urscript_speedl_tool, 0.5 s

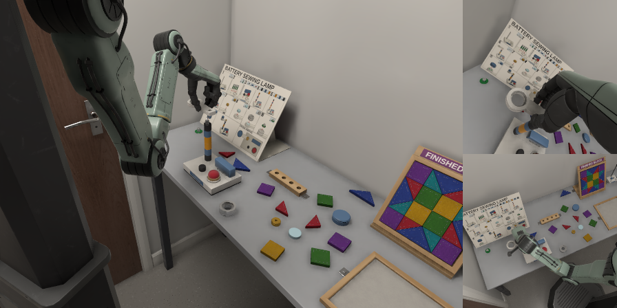R -87 458 1021, 1 100 0, 80 -1 60, 22, tips 19 34 149, 31 74 150, 8 75 149, -14 52 68. Base. Camera 704, 1 54 84, 100 -2 0

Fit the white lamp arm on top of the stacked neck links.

speedl(in_tool([0.017, -0.011, 0.013, 0.01, 0.01, 0.00]), a=5)
rq_move(239)
set_thumb([0.000, 0.000, 0.000])
set_index([0.000, 0.000, 0.000])
set_middle([0.000, 0.000, 0.000])
set_ring([0.000, 0.000, 0.000])
set_base([0.000, 0.000, 0.000])
